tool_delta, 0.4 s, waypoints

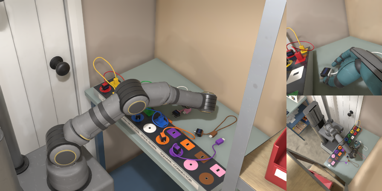R 62 954 1103, -86 50 2, 2 0 100, 19, tips 13 17 104, 13 62 105, 5 36 62. Base. Camera 1838, 1 65 76, 100 -1 0

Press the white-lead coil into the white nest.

R494501515500500500501t500500500i500500500m499500500 B500500500
